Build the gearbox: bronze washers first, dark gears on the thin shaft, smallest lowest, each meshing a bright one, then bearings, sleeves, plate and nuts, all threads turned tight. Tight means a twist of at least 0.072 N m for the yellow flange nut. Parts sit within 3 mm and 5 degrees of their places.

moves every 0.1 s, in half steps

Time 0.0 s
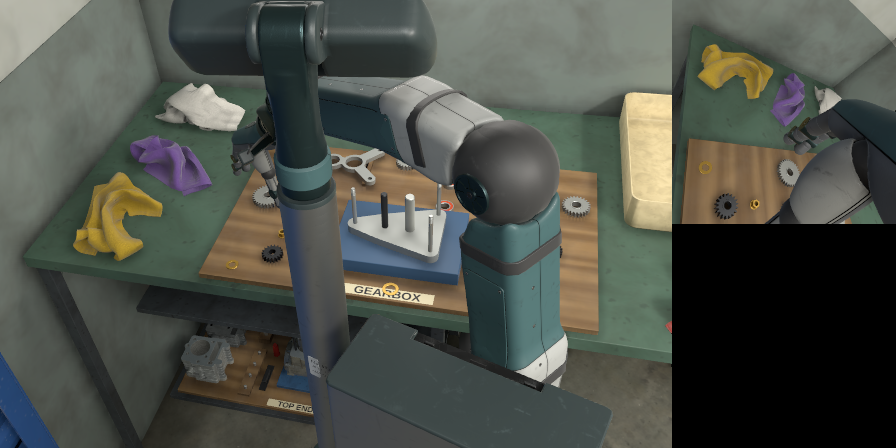C542 R457676468499600499438500578096t515488623i521606624m504606625e533607381

hold
B500500497
B500500490
B500500480
R502500500 B500500469
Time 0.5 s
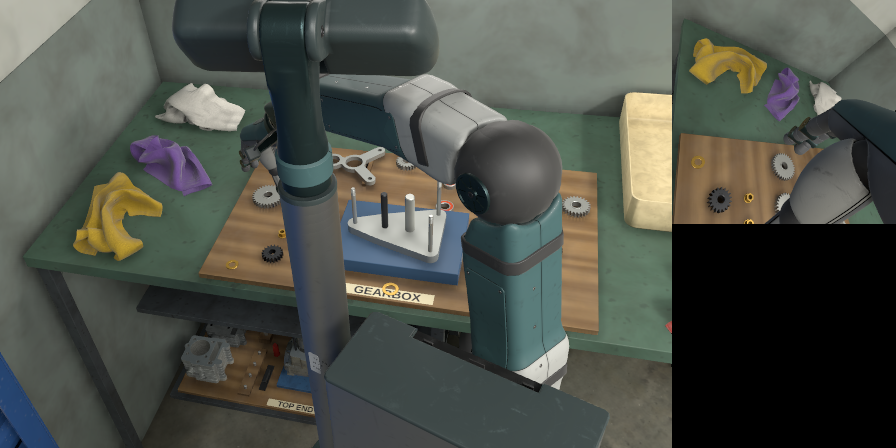C542 R461676471499600499441500581096t515488623i521606624m504606625e534607381

B500500459
B500500450
B500500443
R502500502 B500500436
B500500429
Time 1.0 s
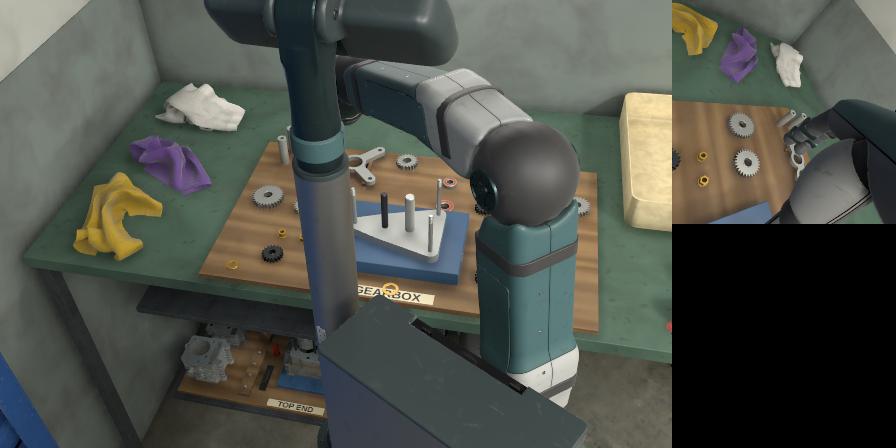C542 R482676482499600500456500590096t515488623i521606624m504606625e538607380

B500500424
B500500420
B500500418
B500500416
B500500416
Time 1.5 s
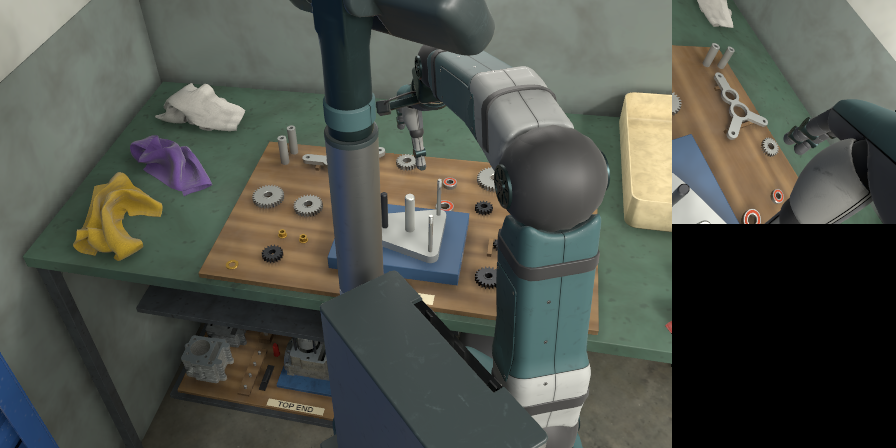C542 R519676491499600500484500599096t515488623i521606624m504606625e543607378

B500500417
B500500420
B500500425
B500500429
B500500436
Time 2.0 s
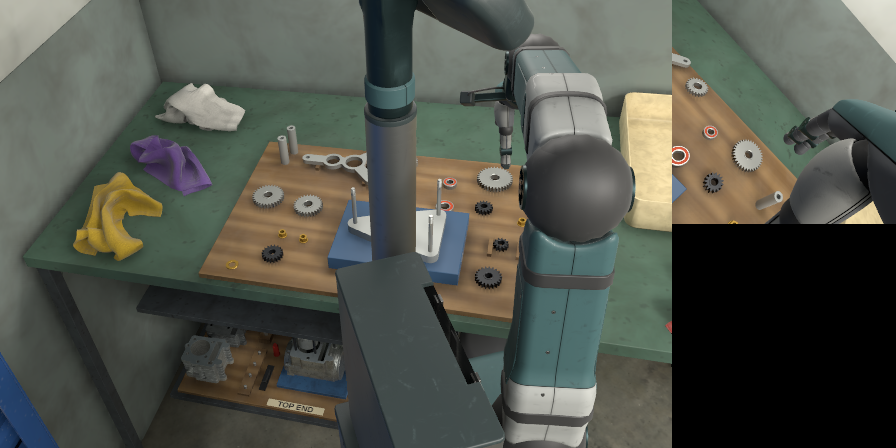C542 R560676489499600500515500599096t515488623i521606624m504606625e548607374

B500500443
B500500451
B500500460
B500500470
R498500500 B500500480
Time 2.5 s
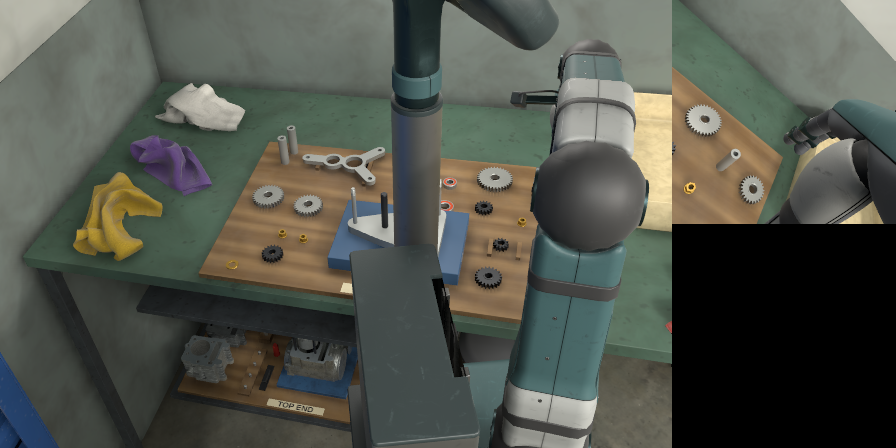C542 R579676483499600500529500596096t515488623i521606624m504606625e550607371

B500500490
R498500500 B496500497
B488500500
B476500501
B465500501
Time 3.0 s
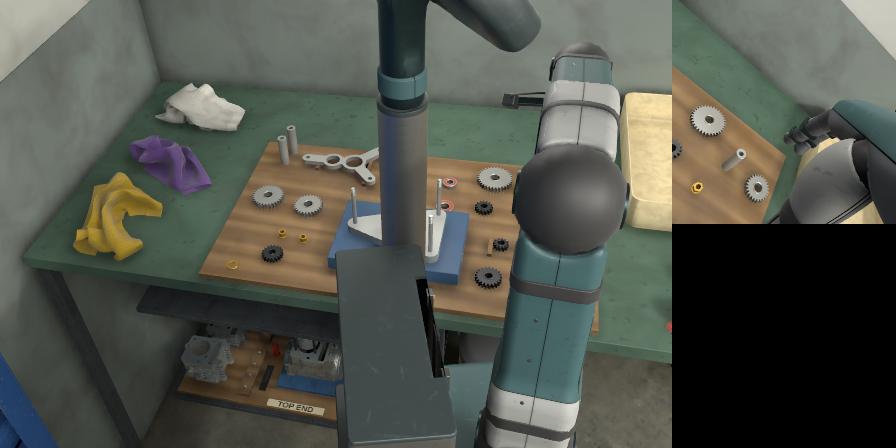C542 R573676482499600500530500595096t515488623i521606624m504606625e545607371

R498498500 B454500501
B446500500
B439500500
B435500500
B432500501
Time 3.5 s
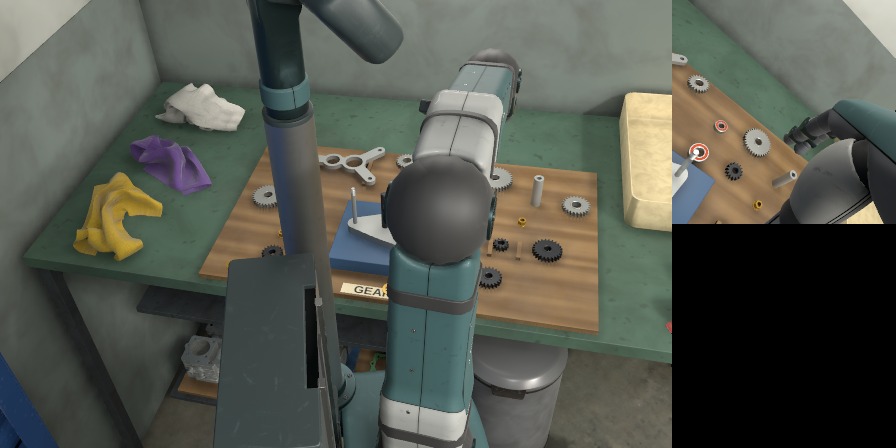C542 R543676481499600500530500595096t515488623i521606624m504606625e516607369

B431500501
B432500501
B436500500
B441500500
B447500500
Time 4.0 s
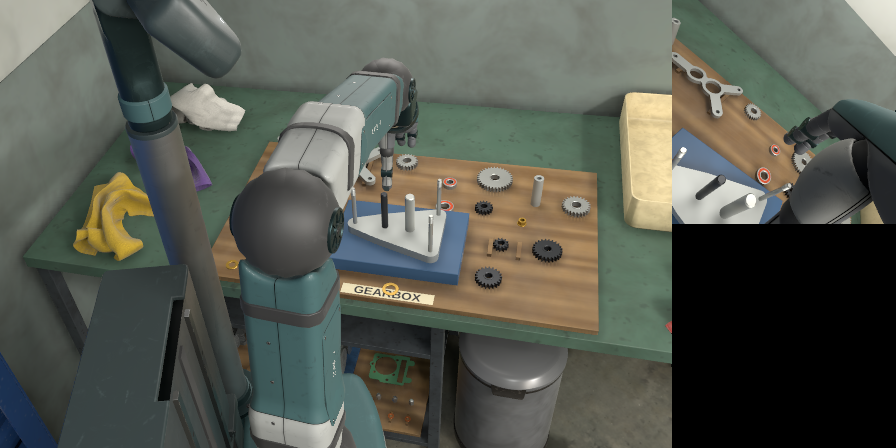C542 R509676479499600500530500595096t515488623i521606624m504606625e482607367

B456500500
B467500500
B479500500
B490500501
B498500506
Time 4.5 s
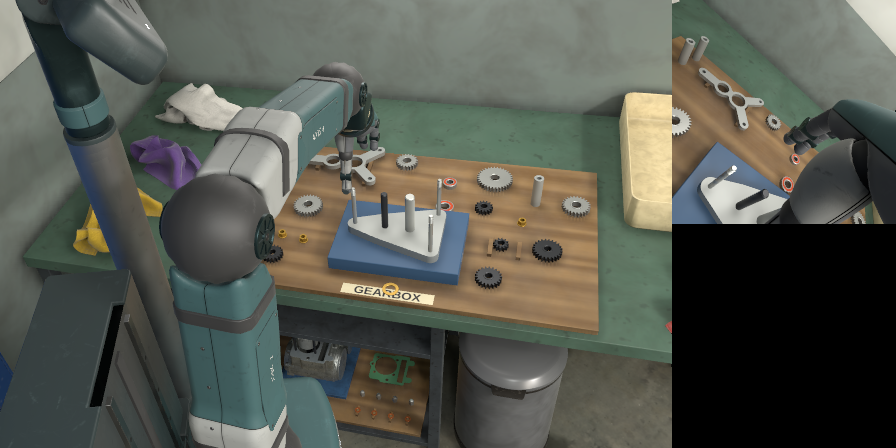C542 R496676478499600500530500595096t515488623i521606624m504606625e467607366

B500500517
B500500533
R496500500 B500500548
B500500559
R500500500 B500500567
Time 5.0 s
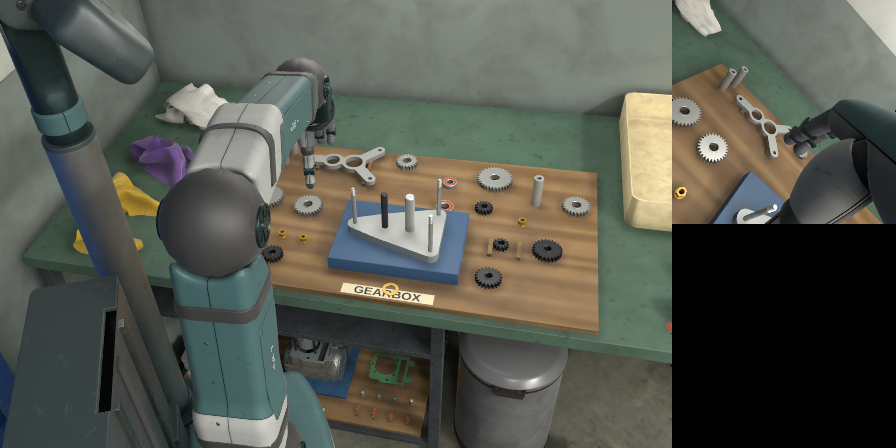C542 R477676484499600500515500599096t515488623i521606624m504606625e465607368

B500500573
R498500500 B500500576
B500500576
B500500571
B500500565
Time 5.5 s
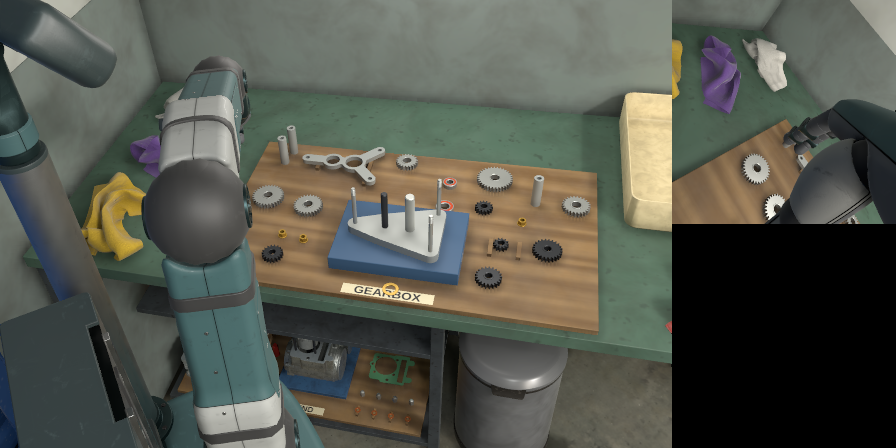C542 R444676487499600500490500600096t515488623i521606624m504606625e461607372

B500500555
B500500543
R502498500 B500500528
B500500513
R502500500
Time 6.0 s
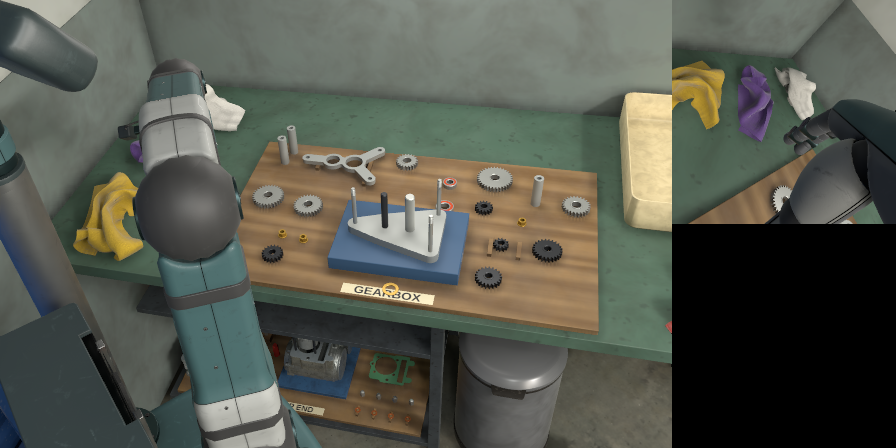C542 R426676485499600500477500597096t515488623i521606624m504606625e459607374

hold
hold
hold
hold
Ri498500500m500487500
Ri496500500m500461491
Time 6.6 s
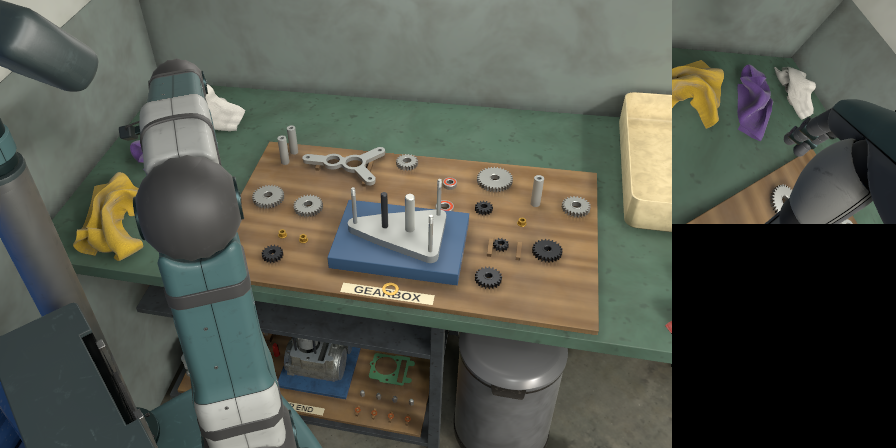C542 R427676485499600500477500597096t515488623i521606624m504604625e459607374

Ri495500500m501443468
Rm502453453
Ri498500500m502476459
hold
hold
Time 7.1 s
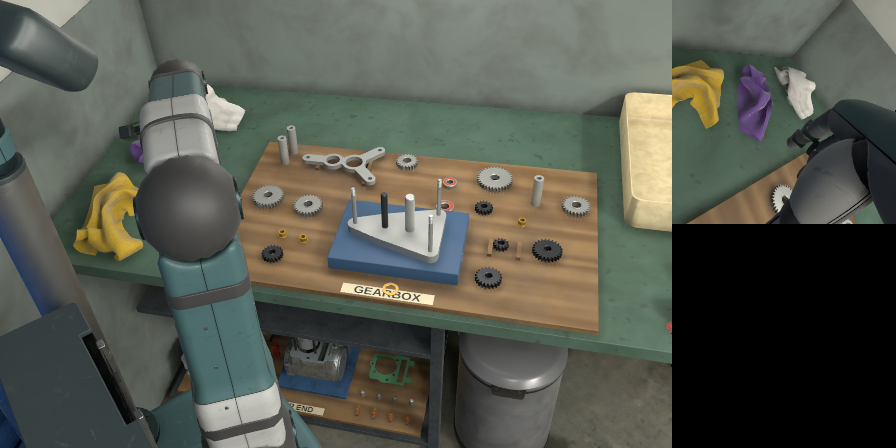C542 R427676485499600500477500597072t515488623i516605624m506544576e459607374

hold
R506536492500506504500t500509501i499491501
R515572485500514508500t500511501i499489501
R521596481497520512500t500514501i500487501
R523602481497522512500t500511497i500487492
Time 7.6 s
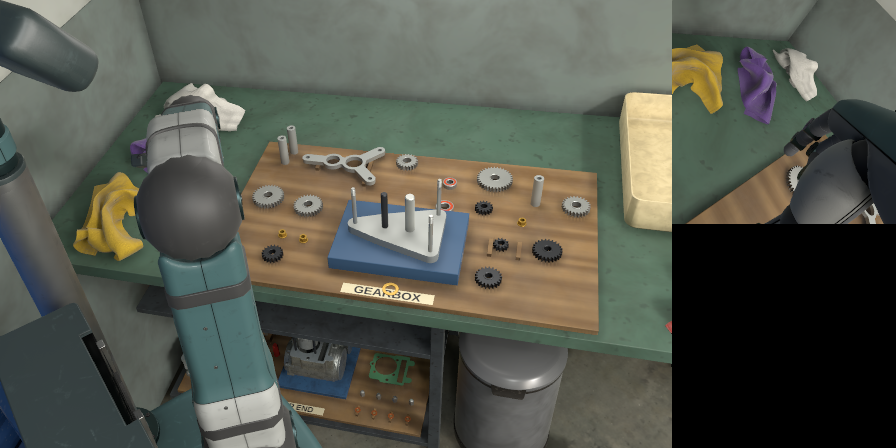C542 R430691482493600499487500599053t515501624i515592625m506544575e459607374

R525608479499522512500t500511490i500487486
R527608479499522512500t501513483i501488483
R525604479499522512500i501491489
R523600481499520512500t500511490i501491495
R519582483499516510500t499502499i500499500m500500499
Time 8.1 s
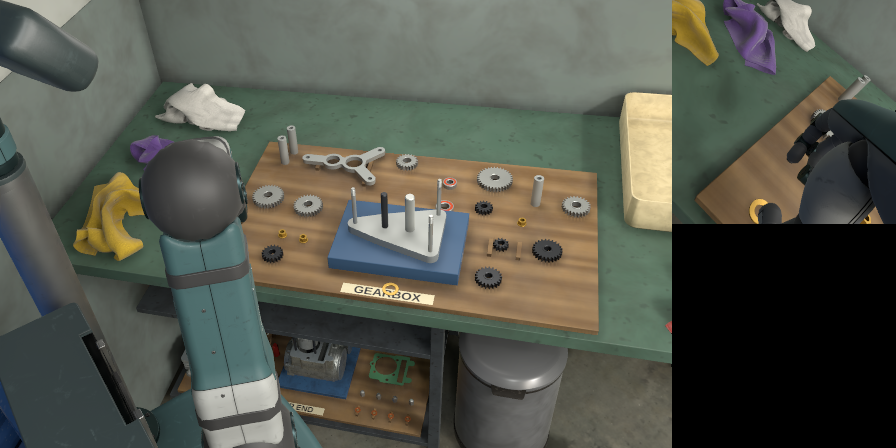C542 R434716478483598500505501600028t516516608i516575608m506544575e458608382

R515558487500512506500t500509498i501494498m500500497
R510532493500508504500t500504499i500498500m500500499
Rt500502498i500497499
R502500500t501505498i501493498m500500499
Rt500498500i500498500m500500501
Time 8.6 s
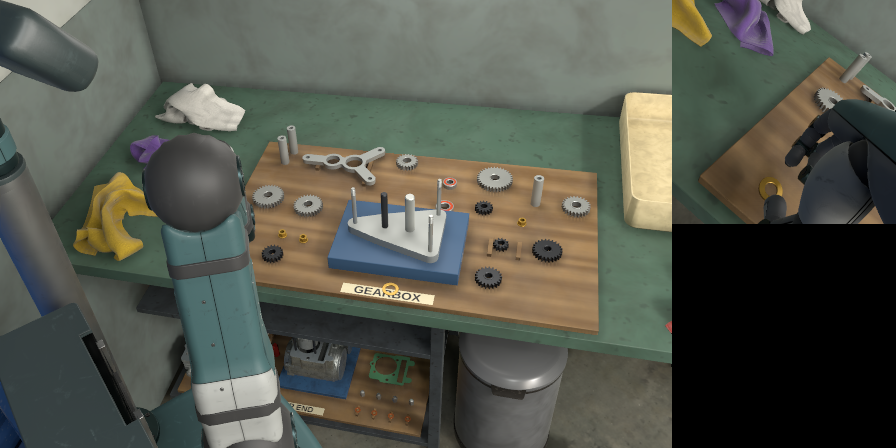C542 R436724476479598501511501599017t516524606i517568606m506544573e457609386

Rt501504499i501495499m500500499
Rt500499501i499504502m500500502
Rm500500501
Rt500498501
hold
hold
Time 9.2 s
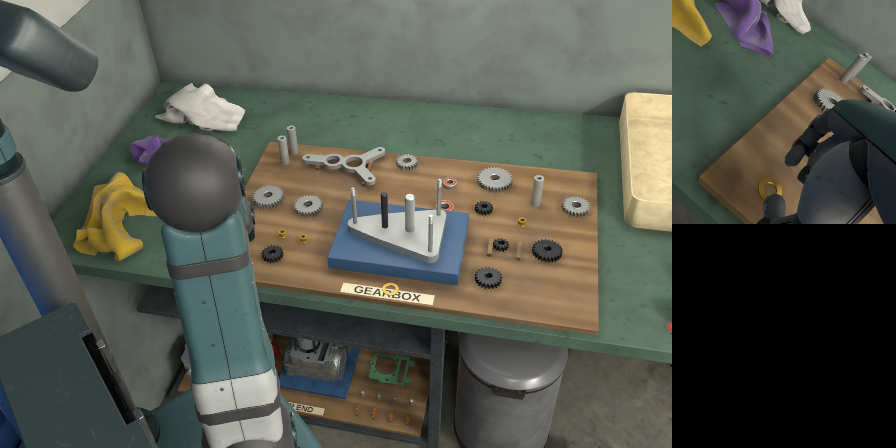C542 R436724476479598501511501599019t517523607i517571608m506544574e457609386

hold
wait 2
R500512502
R500522504
R500526504
R500522500
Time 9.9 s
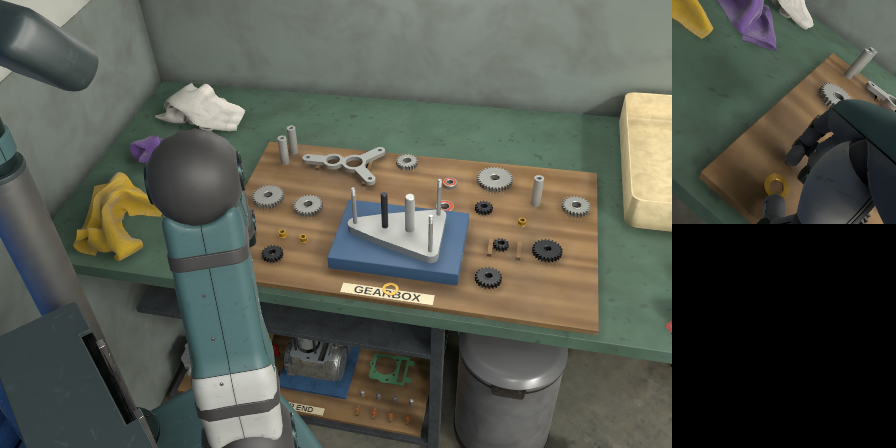C542 R436728477479598501511501599019t517523607i517571608m506544574e457610390

R502518498
R502512500
R500506500
hold
hold
Rt500505500i500495500
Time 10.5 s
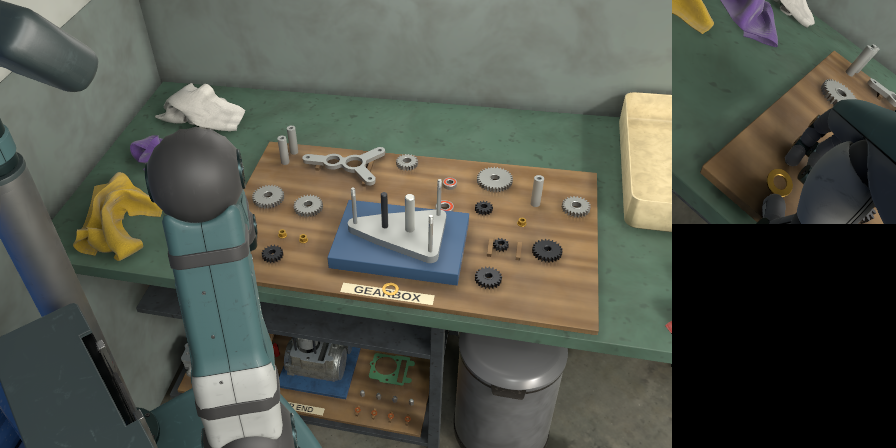C542 R436730477479598501511501599019t517523606i517570607m506544574e457611392

hold
hold
Ri500496500
Ri500496501
Rt500498501i501496501
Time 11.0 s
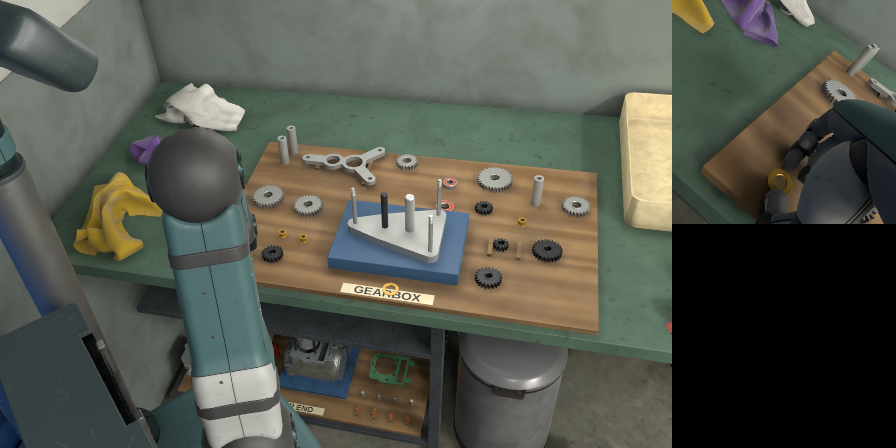C542 R436730477479598501511501599012t517527606i518564607m506544574e457611392

Ri501496501
Ri501495500
Ri500495500
Ri500495500
Rt500501500i500499500
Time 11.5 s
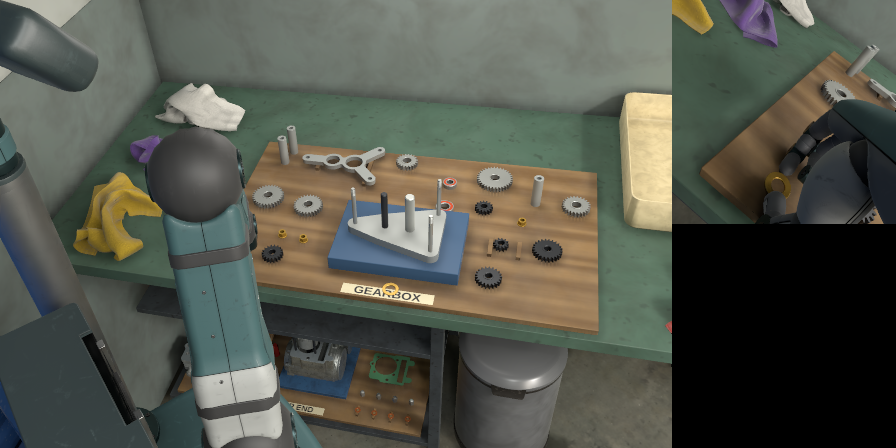C542 R436730477479598502511501599012t517525606i518559608m506544574e457611392

Rt500504499i500498498m500500497
R500502496
R500492498t500504499i501496498m500500497
R502484502m500500497
R502478506t500502499i501496499m500500497
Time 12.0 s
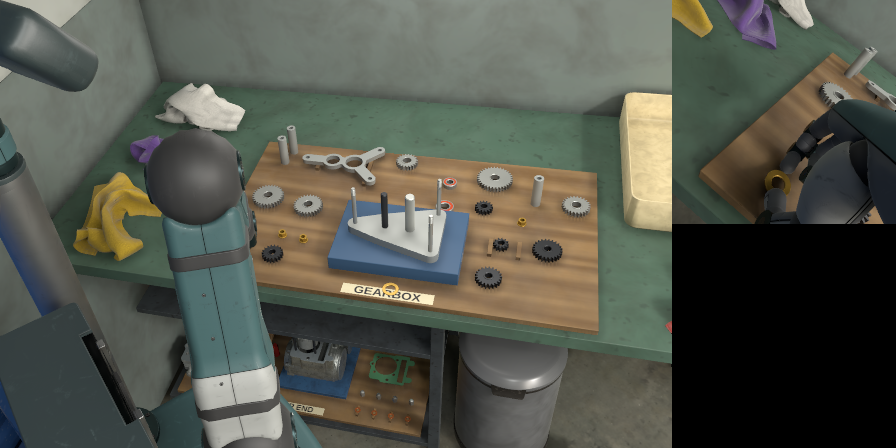C542 R437728477479598501511501599010t518528607i518561608m506544570e457610390

R506474506500502500500t499501499m500500497
R514466505500504500500
R534456506500508500500
R564452510498514498500
R587450513498520498500
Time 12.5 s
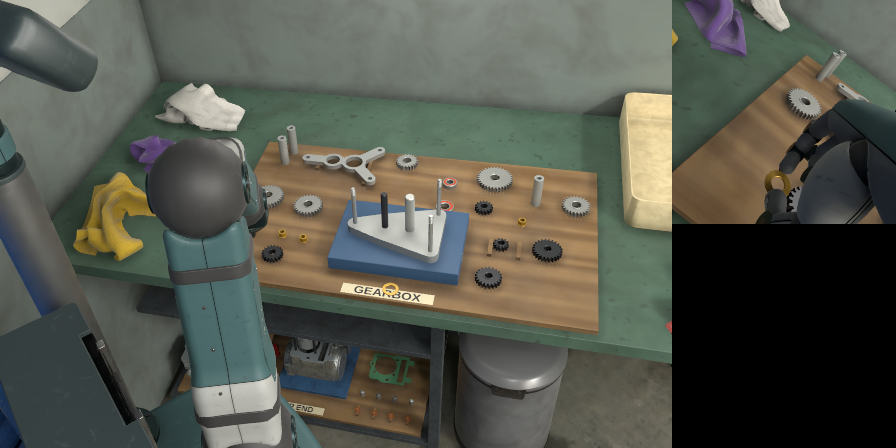C542 R446717479480598502519502598010t517527607i518560609m506544568e459608383

R600450510500522498500
R604450510500524498500
R604450510500524498500
R605450512500524498500i500496498
R605450512500522498500t500502498m500500499
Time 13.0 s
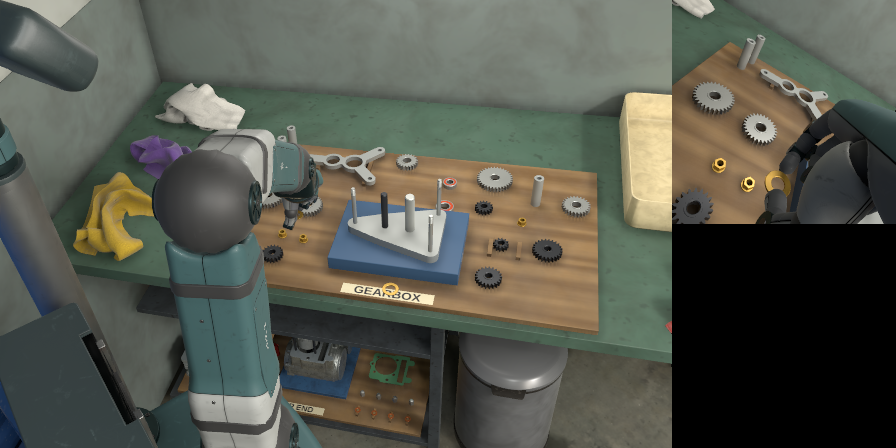C542 R471704482481598507539501592010t517527607i518560609m506544568e463607376

R607454512498522498500i501495497m500500498
R609458512498522498500
R610470510500522498500m500501498
R612486510500520498500
R602500510500518498500
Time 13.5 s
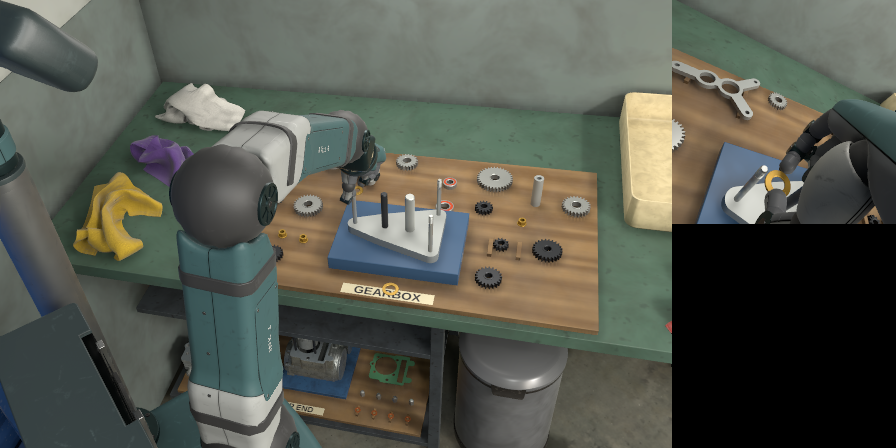C542 R498696485484598509556502583011t517527607i518561608m506545565e466607379

R582506509500514498500
R554506503500508498500
R526504499
R510500499t499501499i500497498m500499501
Rm500499502
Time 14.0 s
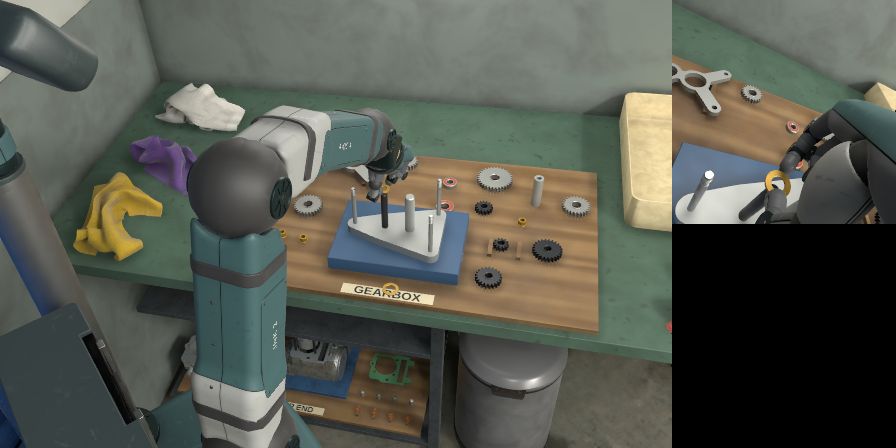C542 R507697486485598510560501580010t517527607i518561608m506544565e469608383

hold
R500504498t500501499m500500502
R500510496500502500500
R500510496
R500506498
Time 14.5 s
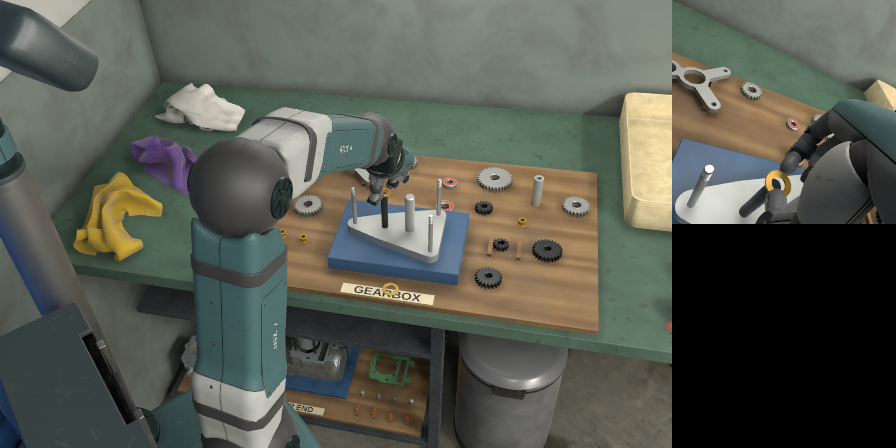C542 R507699486485598510560501580010t517527607i518561608m506544568e469608383

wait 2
R500500500500500500500
R500500500500502500500
R500500500502504502500
R500502500502506504500
hold
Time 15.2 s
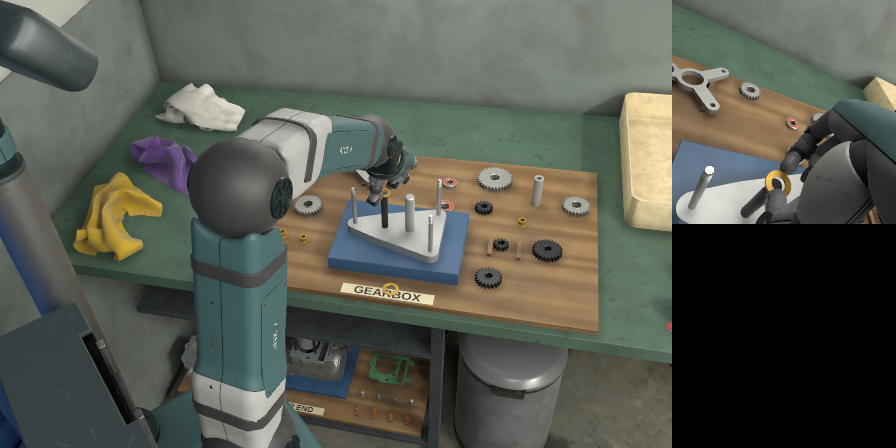C542 R507699486484598511562501579010t517527607i518561608m506544568e469608383

R500500500
hold
hold
R500500500498496498500
R500500500498494496500
hold
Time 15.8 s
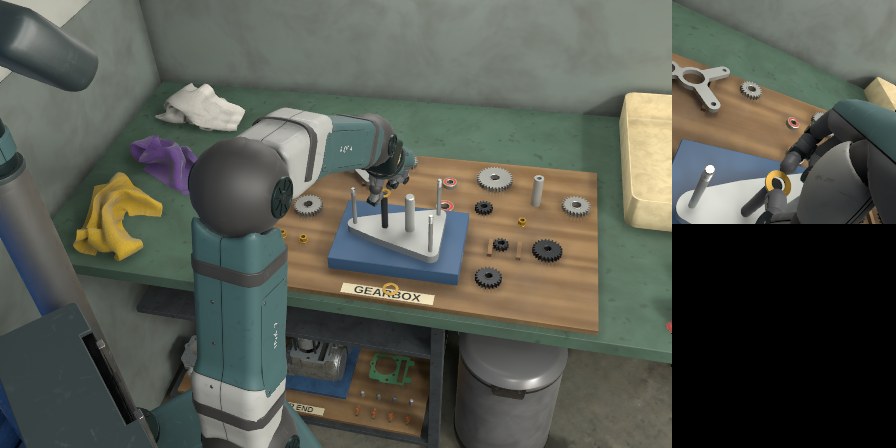C542 R507699486484598510561502579010t517527607i518561608m506544568e469609383

R498500500500498498500
hold
R500500500
hold
R500502500
R500504500
